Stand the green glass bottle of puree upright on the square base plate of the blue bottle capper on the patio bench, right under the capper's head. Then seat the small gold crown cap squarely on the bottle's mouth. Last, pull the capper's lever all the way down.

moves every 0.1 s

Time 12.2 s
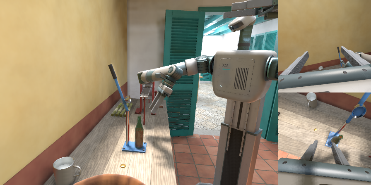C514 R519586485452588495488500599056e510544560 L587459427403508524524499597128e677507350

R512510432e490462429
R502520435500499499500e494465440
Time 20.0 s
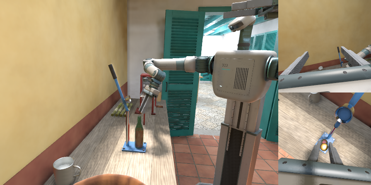C514 R504596507459590483462500592031e520523602 L587459427403508524524499597128e677507350

hold
hold
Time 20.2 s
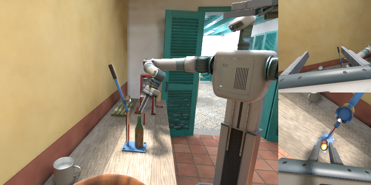C514 R504596507459590483462500592031e520523601 L587459427403508524524499597128e677507350

R495501498
R488504495
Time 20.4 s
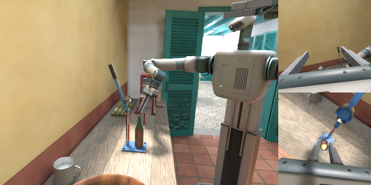C514 R504597507459590483462500592031e520524601 L588459427403508524524499597128e677507350

R484507493
R485510493
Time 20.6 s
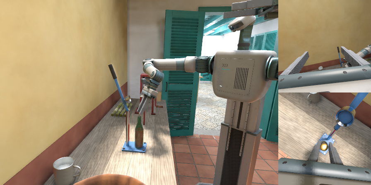C514 R501598505459590484462500592031e519524600 L588459427403508524524499597128e677507350

R490510495e496501493
R495510497499500500500
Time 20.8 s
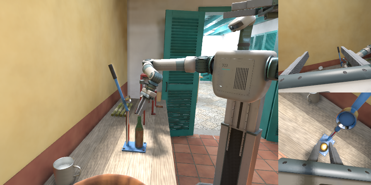C514 R499600505459590484462499592031e519525599 L587459427403508524524499597128e677507350

R498508499
R500507500
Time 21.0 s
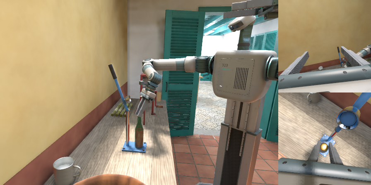C514 R498601504459590483462500592031e519524599 L587459427403508524524499597128e677507350

R500506500
R500505500
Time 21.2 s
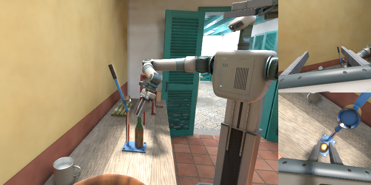C514 R498602504459590483462500592031e519525599 L588459427403508524524499597128e677507350

R500506500
R500506500
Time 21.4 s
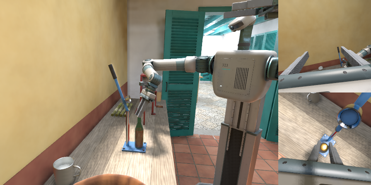C514 R498603504459590483462500592031e519525599 L588459427403508524524499597128e677507350

R500506500
hold
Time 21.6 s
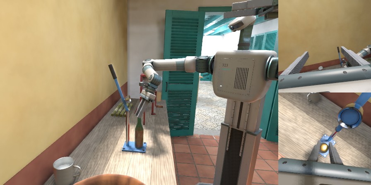C514 R498603504459589483462500592031e519525599 L588459427403508524524499597128e677507350

hold
hold
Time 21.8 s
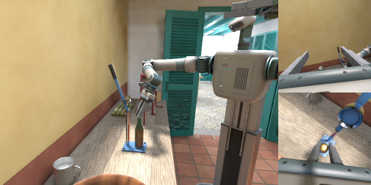C514 R498603504459589483462500592031e519525599 L588459427403508524524499597128e677507350

hold
R501505500500500499490
R501507500500500499490
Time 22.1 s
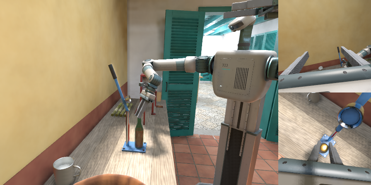C514 R498604504459589483462500592031e519526599 L588459427403508524524499597128e677507350

R501507500501500500490
hold
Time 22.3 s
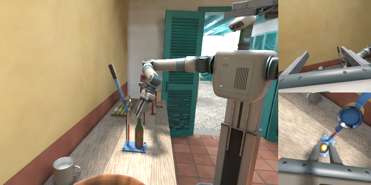C514 R498604504459589483462500592030e519526599 L588459427403508524524499597128e677507350

R501505500
R502504501500500499500
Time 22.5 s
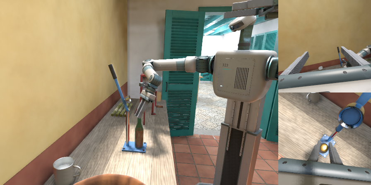C514 R498604504458589483462500592030e518526598 L588459427403508524524499597128e677507350

hold
R502503501
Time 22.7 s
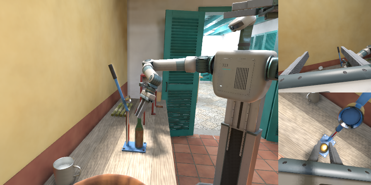C514 R498604504459589483462500592030e519526598 L588459427403508524524499597128e677507350

hold
hold
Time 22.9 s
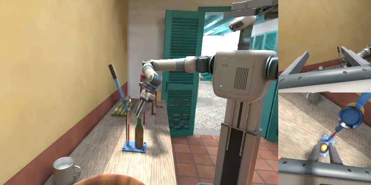C514 R498604504459589483462500592030e519526599 L588459427403508524524499597128e677507350

R502503500500500499529
hold
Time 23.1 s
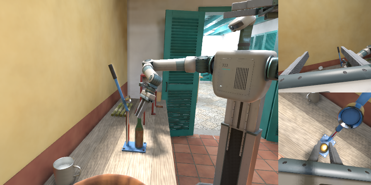C514 R498604504459590483462500592032e519526599 L588459427403508524524499597128e677507350

hold
hold
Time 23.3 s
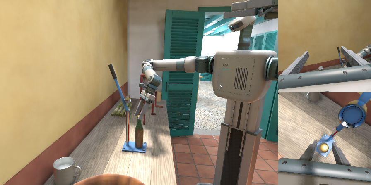C514 R498605504459590483462500592059e519526598 L587459427403508524524499597128e677507350

R502497501
R505491502
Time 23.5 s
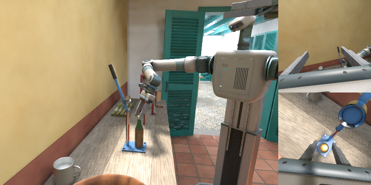C514 R498605504460590483462500592059e519526598 L587459427403508524524499597128e677507350

R508482504
R511471506500501501500
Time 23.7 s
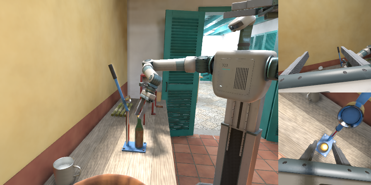C514 R499604504460590483462500592059e519525599 L587459427403508524524499597128e677507350

R511461509
R505451511499503502500
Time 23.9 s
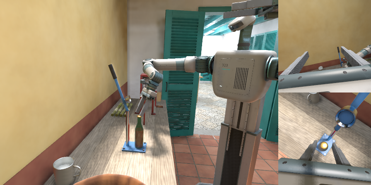C514 R500598506459590483462500593059e520524601 L587459427403508524524499597128e677507350

R497444513498504502500e508480516
R487439512497506503500e507480514
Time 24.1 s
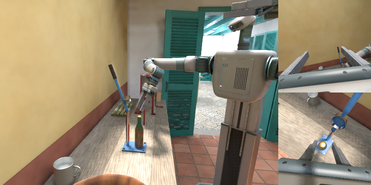C514 R501592507458589483463501593059e521521603 L587459427403508524524499597128e677507350

R480437511497507503500e507480511
R475436509497507504500e505481508
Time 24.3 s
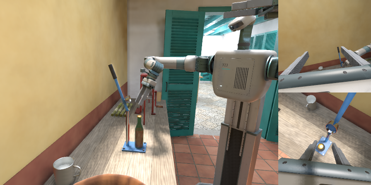C514 R498580509456588483467502594059e522518606 L588459427403508524524499597128e677507350

R473436508497508504500
R469437506496508505500
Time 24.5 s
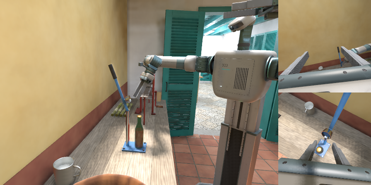C514 R494572510454587483470503595059e523515607 L588459427403508524524499597128e677507350

R465440505496509505500
R458446503496508505500
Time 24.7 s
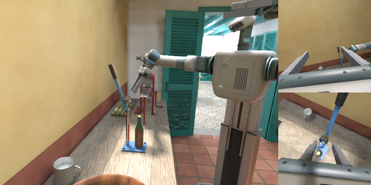C514 R488560511451585483475505597059e523513607 L587459427403508524524499597128e677507350

R452453501496508505500
R447462499497507504500
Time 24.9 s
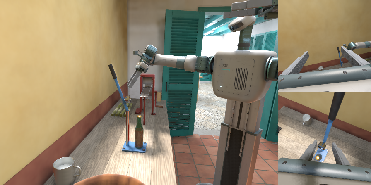C514 R481553511448584484479506598059e523511606 L588459427403508524524499597128e677507350

R444471498497507504500
R446479497
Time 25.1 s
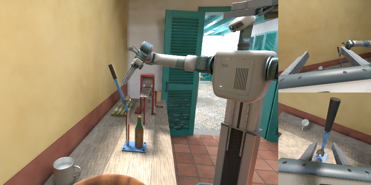C514 R474548511446583484482507598059e521510603 L587459427403508524524499597128e677507350

R451486496498504503500e491493483
R458491496e492494485
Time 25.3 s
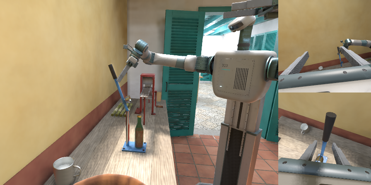C514 R463545510445582485485508599059e520509601 L587459427403508524524499597128e677507350

R465494496e493496487
R473496497
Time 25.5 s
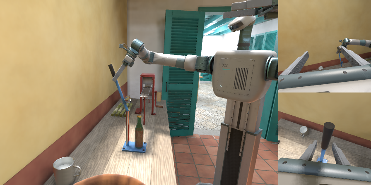C514 R457544509444582485486509599059e519508599 L587459427403508524524499597128e677507350

R481498498
R489498498
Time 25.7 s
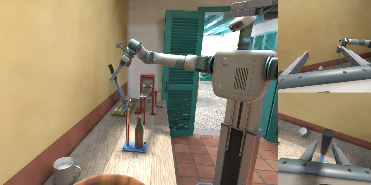C514 R453544509444581485486509599059e518508598 L587459427403508524524499597128e677507350

R495498499
hold
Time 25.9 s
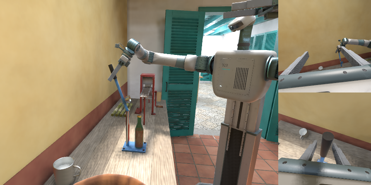C514 R452544508444581485486509599059e518508597 L587459427403508524524499597128e677507350

hold
hold
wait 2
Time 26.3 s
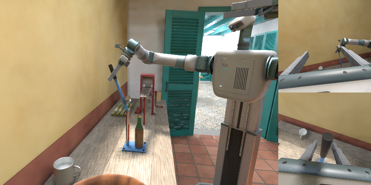C514 R451544508443581485486509599059e518508597 L587459427403508524524499597128e677507350

R502499500
R503499500
hold
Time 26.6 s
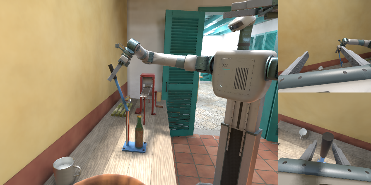C514 R452544508443581485486509599059e518508597 L587459427403508524524499597128e677507350

hold
hold
hold
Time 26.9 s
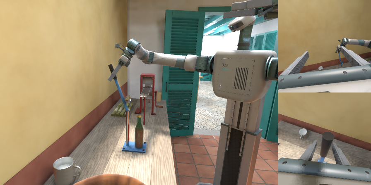C514 R452544508443581485486509599059e518508597 L587459427403508524524499597128e677507350

R501499500500501500464
hold
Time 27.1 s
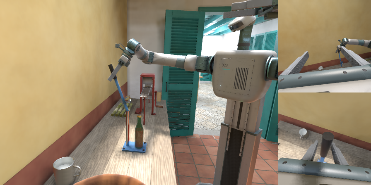C514 R452544508443581485486509599051e518508597 L587459427403508524524499597128e677507350

hold
hold
R506497499501500500500
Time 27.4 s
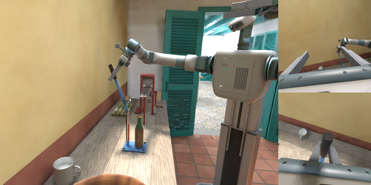C514 R452544508443581485487509599026e518508597 L587459427403508524524499597128e677507350

R515495499502499499497
R527492497503499498500
